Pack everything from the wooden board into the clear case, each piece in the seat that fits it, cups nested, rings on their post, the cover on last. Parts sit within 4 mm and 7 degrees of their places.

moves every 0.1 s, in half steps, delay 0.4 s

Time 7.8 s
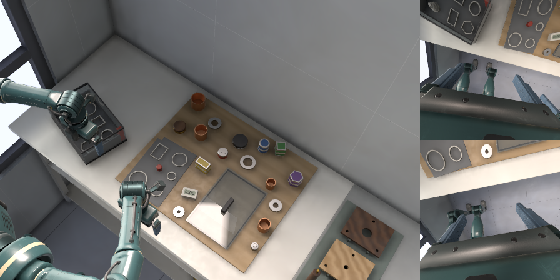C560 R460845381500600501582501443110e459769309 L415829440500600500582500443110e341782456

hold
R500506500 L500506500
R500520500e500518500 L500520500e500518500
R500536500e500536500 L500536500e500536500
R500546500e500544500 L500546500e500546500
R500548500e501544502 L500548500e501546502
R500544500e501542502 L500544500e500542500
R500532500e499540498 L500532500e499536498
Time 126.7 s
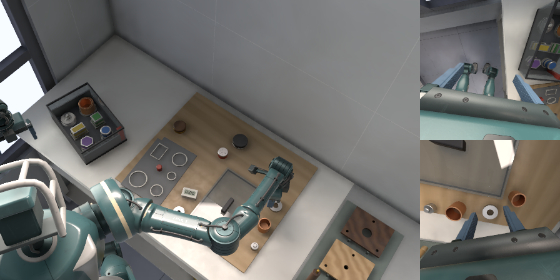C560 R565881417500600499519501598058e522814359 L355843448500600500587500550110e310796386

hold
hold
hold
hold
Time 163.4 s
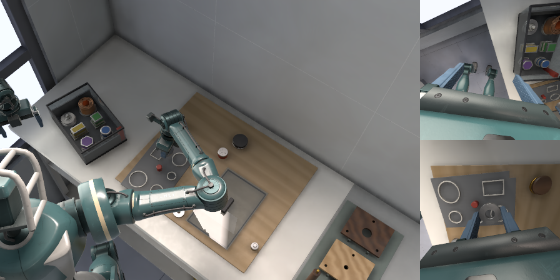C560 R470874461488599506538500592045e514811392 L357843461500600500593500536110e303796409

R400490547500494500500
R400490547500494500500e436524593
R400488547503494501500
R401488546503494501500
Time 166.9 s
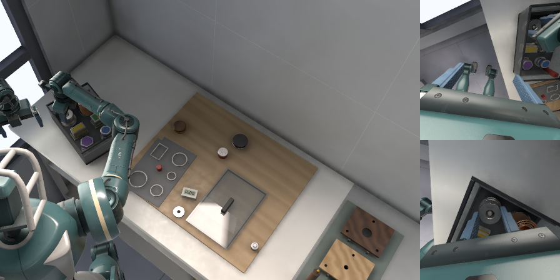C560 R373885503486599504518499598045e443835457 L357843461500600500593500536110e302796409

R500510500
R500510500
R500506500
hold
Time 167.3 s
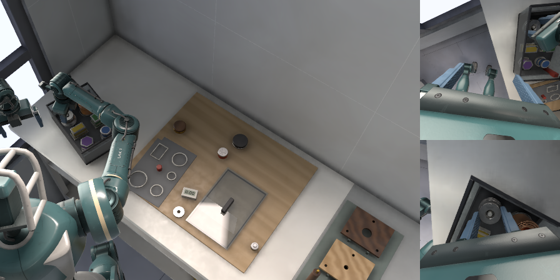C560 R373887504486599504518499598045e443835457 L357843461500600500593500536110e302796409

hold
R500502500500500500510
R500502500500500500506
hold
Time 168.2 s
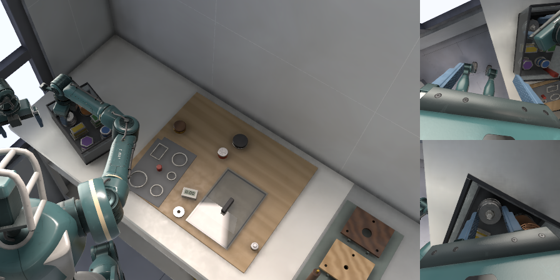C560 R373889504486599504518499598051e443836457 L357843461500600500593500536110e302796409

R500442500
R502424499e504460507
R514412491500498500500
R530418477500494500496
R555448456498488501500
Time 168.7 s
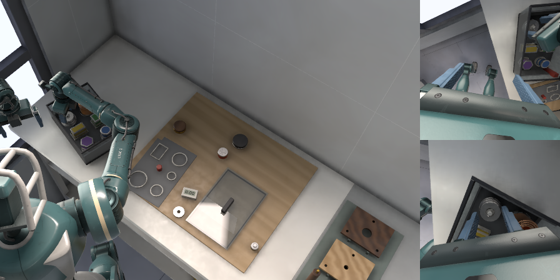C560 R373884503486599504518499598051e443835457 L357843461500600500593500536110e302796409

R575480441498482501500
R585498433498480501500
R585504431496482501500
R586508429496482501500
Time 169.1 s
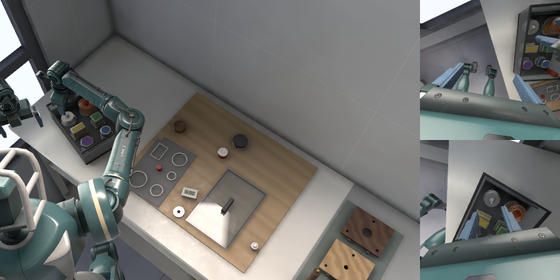C560 R378867500485599504515498599047e448827458 L357843461500600500593500536110e303796409

R585508431498480501500e596496447
R585508431498480501500e588488443
R585508431497480503500
R586510431497480503500
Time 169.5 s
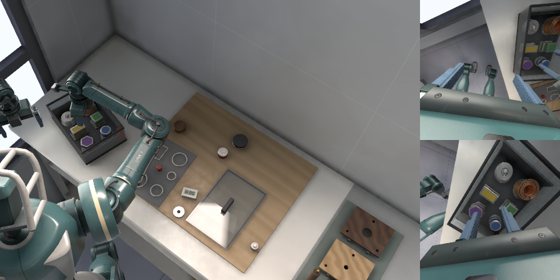C560 R395866488485599501503499600047e469828452 L357843461500600500593500536110e303796409

R586508431498482501500
R586506429498482501500
R585506431497480503500
R585506431497480503500
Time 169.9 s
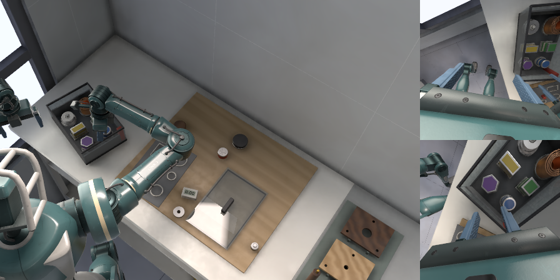C560 R416868471483599498487500599047e489827439 L357843461500600500593500536110e303796409

R585506431499482503500
R583506432499482503500
R582506430499482503500
R584506430499482503500e512460380
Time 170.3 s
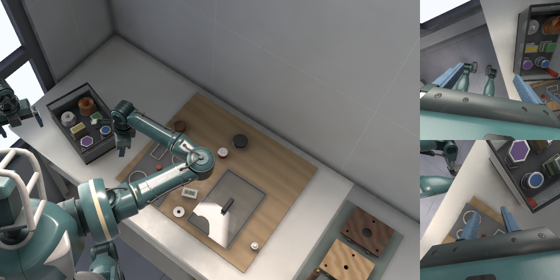C560 R435870456483598494472501596047e505821419 L357843461500600500593500536110e303796409

R584506430499480503500e502470381
R584506430499480503500e493474384
R581506428499482503500
R578506425499482503500
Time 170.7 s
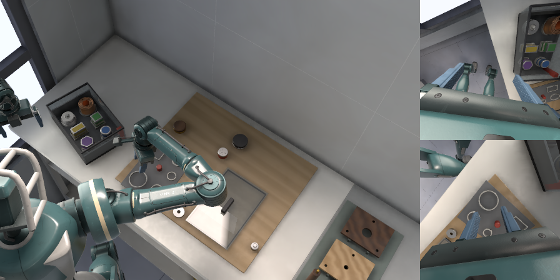C560 R453871441482598491460501591047e513811393 L357843461500600500593500536110e303796409

R575508422499480503500
R567516425499482503500
R555526431499484503500
R533532453e482506460
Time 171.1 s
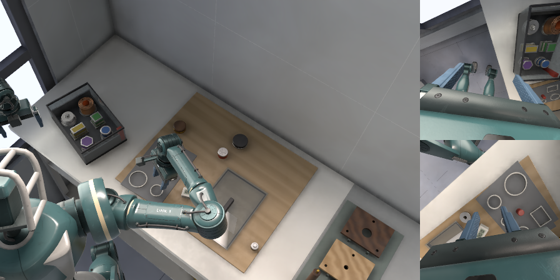C560 R471873425481597487447501585047e512804367 L357843461500600500593500536110e303796409

R514534480500496500500
R505522496
R502508499
hold
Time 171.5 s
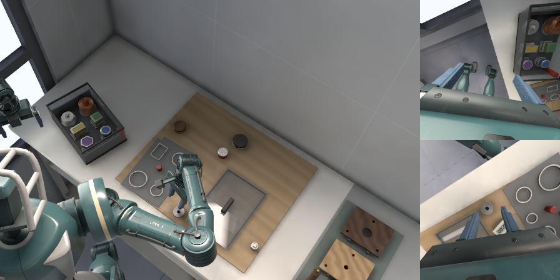C560 R484877410480597484437500578047e505801348 L357843461500600500593500536110e302796409

hold
hold
hold
hold
hold
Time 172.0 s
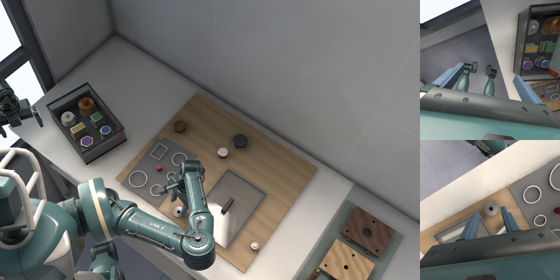C560 R485881409480597484436500577047e504803346 L357843461500600500593500536110e302796409

hold
R500510500
R500522500
R501534502
R501542502
R500540500
R500532500
R500522500
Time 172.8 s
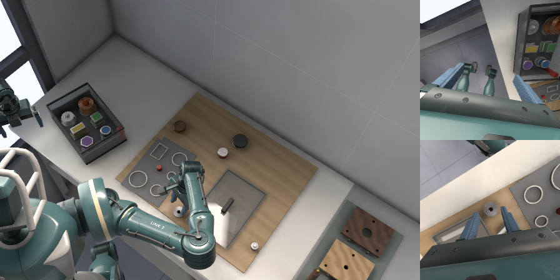C560 R485883409480597484436500577047e505803347 L357843461500600500593500536110e302796409

R500516500
R500510500
hold
hold
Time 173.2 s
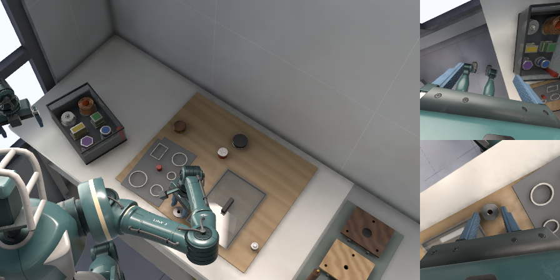C560 R485891409480597484436499577047e507805350 L357843461500600500593500536110e302796409

R500500500500500500488
hold
hold
hold
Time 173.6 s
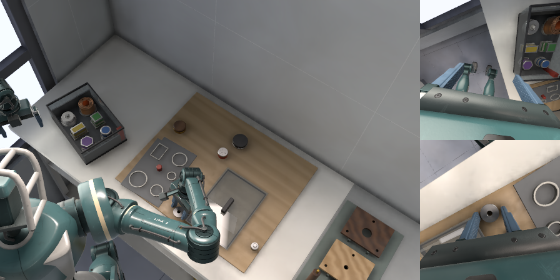C560 R485894409480597484436499577047e507805351 L357843461500600500593500536110e302796409

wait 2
R500484500
R499468503e494496487
R491446511e494494489
R483432525e499492503
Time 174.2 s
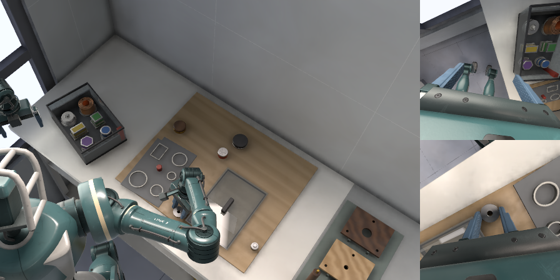C560 R485894409480597484436499577039e507805351 L357843461500600500593500536110e302796409

R463444548e515500539
R444464572e531510574
R430478581e534518600
R421484579e529524611
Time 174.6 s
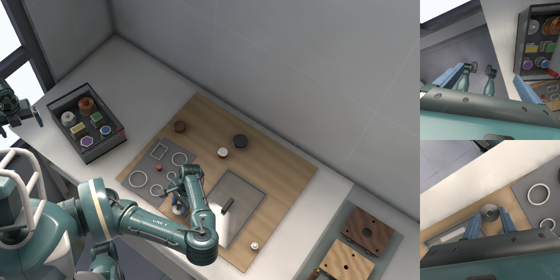C560 R484887410480597484436499577039e506804349 L357843461500600500593500536110e303796409

R419488574e520526609
R419488572e509528615
R417488572e500532620
R416488570e490534620
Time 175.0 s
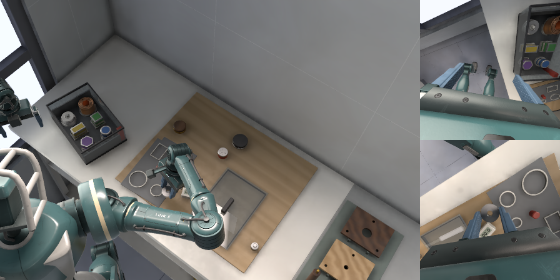C560 R474877423481597484436500577039e511806364 L357843461500600500593500536110e303796409

R416486570
R414486571
R416488570
R414488569
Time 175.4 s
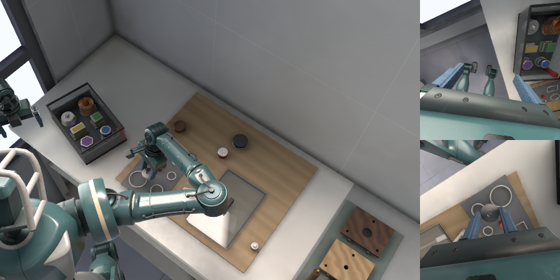C560 R458875437481597484436500577039e514812389 L357843461500600500593500536110e303796409

R414488569
R414488569
R414486569e426514586
R415486569e422504577
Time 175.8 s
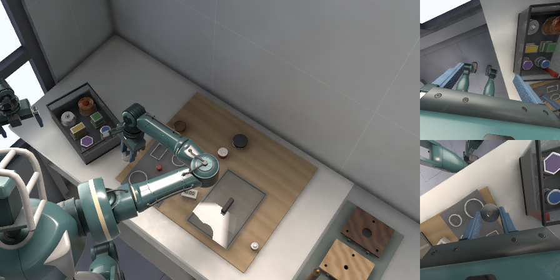C560 R437872454481597484437500577039e507820415 L357843461500600500593500536110e303796409

R414488569
R415488567
R415488569
R414488571
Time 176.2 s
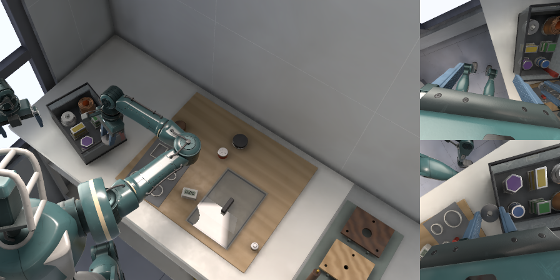C560 R418869469480597484437500577039e492825436 L357843461500600500593500536110e303796409

R415490569
R415494569
R421516565e393490526
R431542557
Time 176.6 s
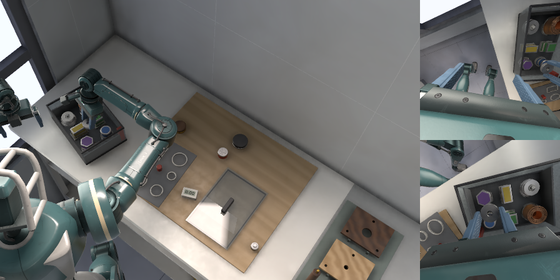C560 R399865484480597485437500577039e472826451 L357843461500600500593500536110e303796409

R456564538
R482576517
R498566507
R501548502
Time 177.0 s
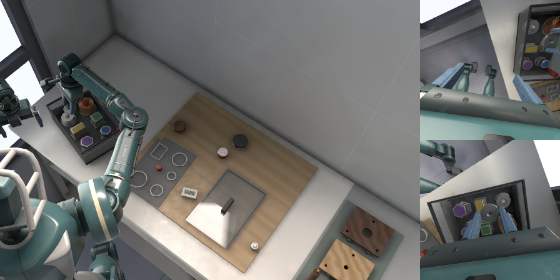C560 R380865498481597484436500577039e448824458 L357843461500600500593500536110e303796409

R500524500
hold
hold
hold
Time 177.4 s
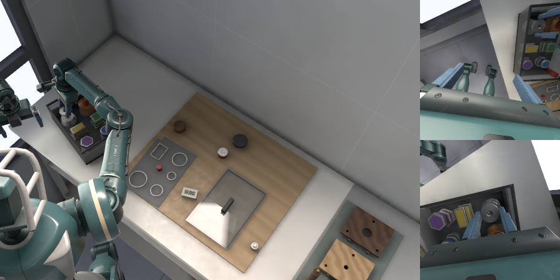C560 R374879503480597484437499577039e439829458 L357843461500600500593500536110e303796409

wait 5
R500502500
R501504502
R501508502
R500508500
R499508498
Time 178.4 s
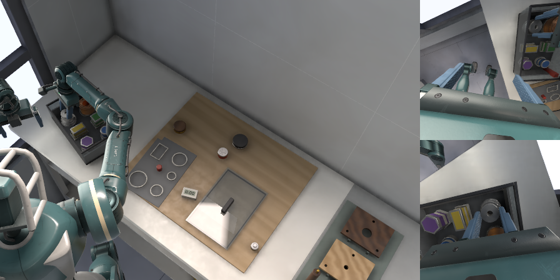C560 R374882503480597485437499577039e439831458 L357843461500600500593500536110e303796409

R500510500
R502510499
R500508500
R500506500
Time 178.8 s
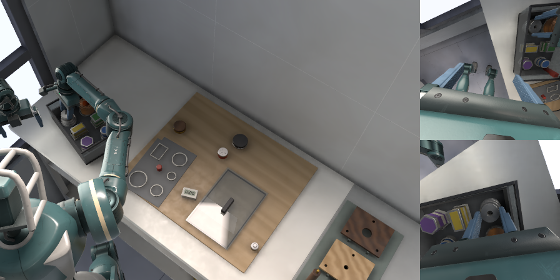C560 R374883503480597485437499577039e439831458 L357843461500600500593500536110e303796409

hold
hold
R500502500500500500510
R500502500500500500506
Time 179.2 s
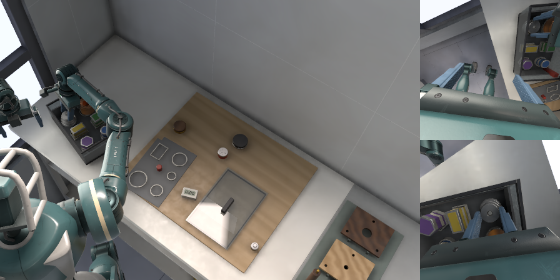C560 R374885503480597485437499577039e439832458 L357843461500600500593500536110e303796409

hold
hold
hold
hold
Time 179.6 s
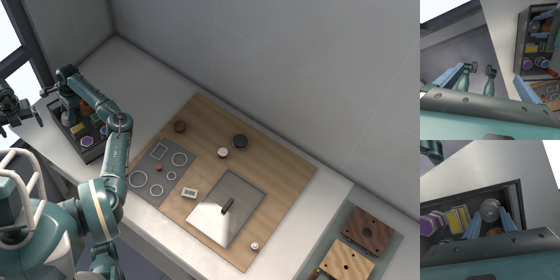C560 R374886503480597485437499577044e439833458 L357843461500600500593500536110e303796409

R500484500
R500466500
R502442499
R507426496500500500489e514462504
R532424483501500497500e546464499
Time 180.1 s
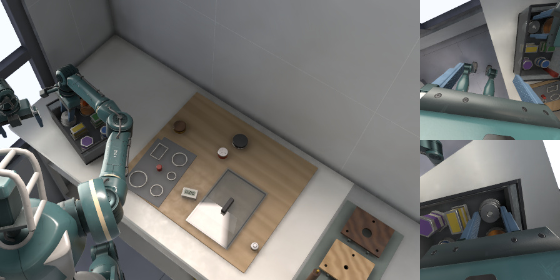C560 R374886503480597485437499577045e439833458 L357843461500600500593500536110e303796409

R562436464503500495500e578472495
R583464453503500495500
R593490445504500494500
R597504442504500494500
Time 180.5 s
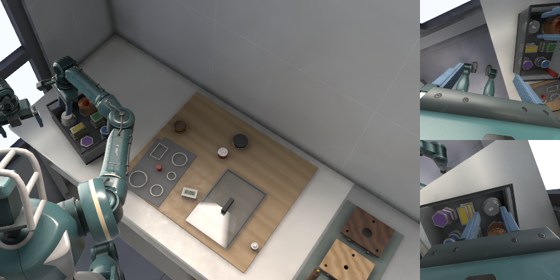C560 R375872503480597485437499577040e440827459 L357843461500600500593500536110e303796409

R597508442502500493500
R597508444502500493500
R597508444504500492500
R598508441504498494500
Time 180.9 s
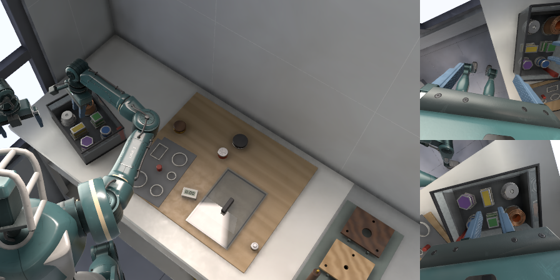C560 R394866492484598489437498577034e461824455 L357843461500600500593500536110e303796409

R598508441504498494500
R599508443504500492500
R597508444502500493500
R597508444502500493500
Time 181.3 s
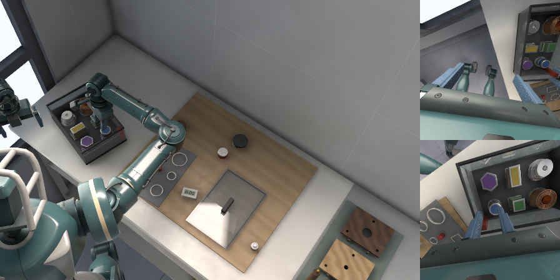C560 R415867480489599493437498578034e482825445 L357843461500600500593500536110e303796409

R595508445504500492500
R597508442504500492500
R597512442504500494500
R592524446504500494500e535478391
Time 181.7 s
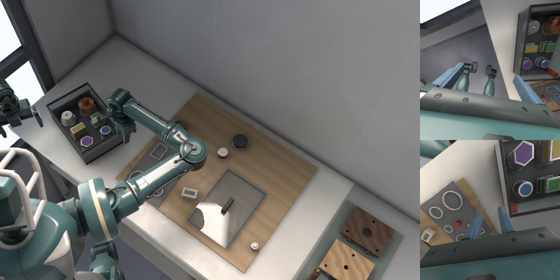C560 R436869468493600496437499577034e499822428 L357843461500600500593500536110e303796409

R576536455503500495500
R546540474
R521540489499500498500
R506524498
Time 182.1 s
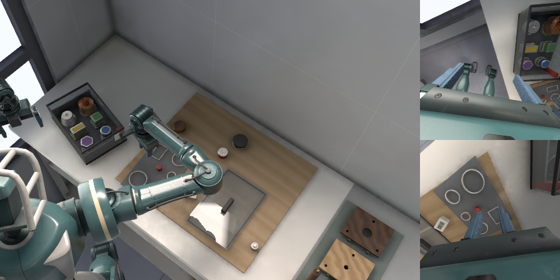C560 R458872456498600500437499577034e511817405 L357843461500600500593500536110e303796409

hold
hold
hold
hold
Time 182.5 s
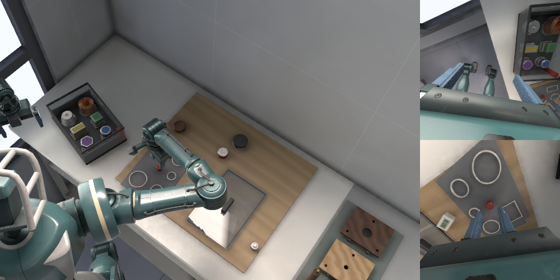C560 R466880451500600500436500577034e514814392 L357843461500600500593500536110e303796409

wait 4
R498510501
R498522501
R499538498
R499546498
R500544500
